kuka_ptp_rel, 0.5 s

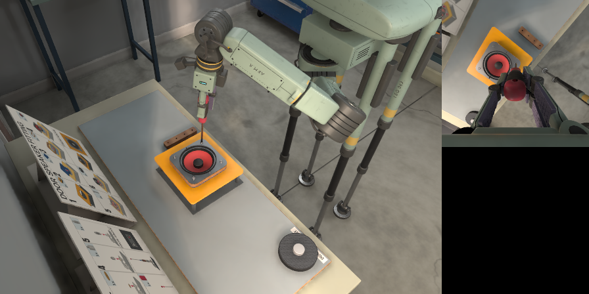R joints -53 111 56 102 62 109 -9, 642 -46 239, 9 -9 -99, -80 -60 -1, 28. Torso joints 606. Base. Camera 1057 568 921, -40 -52 -75, -79 61 0

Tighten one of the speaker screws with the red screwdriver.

PTP_REL {A1 -0.48, A2 0.26, A3 -0.09, A4 -0.08, A5 -0.56, A6 -0.35, A7 7.23}
GRIP(19.5)
